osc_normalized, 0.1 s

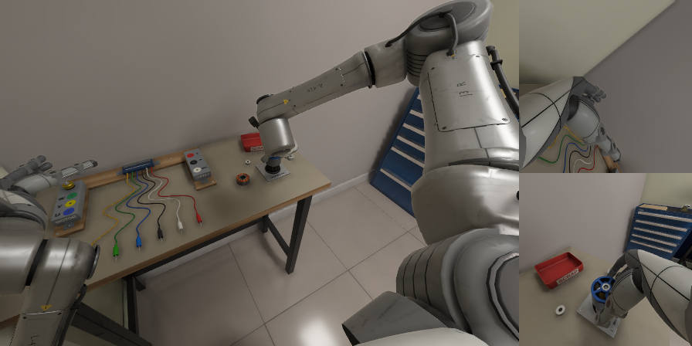R 636 -350 71, 49 12 -86, 23 -97 0, 33, tips 14 17 126, 16 84 126, 7 48 68, -11 47 60. L 617 171 238, 81 -58 -9, -57 -81 15, 104, tips 9 10 133, 25 -112 135, 7 -113 135, -11 -113 131. Base. Head -27 41. Camera 131 -40 509, 67 -34 -66, -45 -89 0

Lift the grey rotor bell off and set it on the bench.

[-0.002, 0.000, 0.087, 0.000, 0.000, 0.000, 0.67, 0.000, 0.000, 0.000, 0.000, 0.000, 0.000, 0.000, 0.000, 0.000, 0.000, 0.000, 0.000, 0.000, 0.000, 0.000, 0.000, 0.000, 0.000, -1.00, 0.000, 0.000, 0.000, 0.000, 0.000, 0.000, 0.000, 0.000, 0.000, 0.000, 0.000, 0.000, 0.000, 0.000, 0.000, 0.000, 0.000]
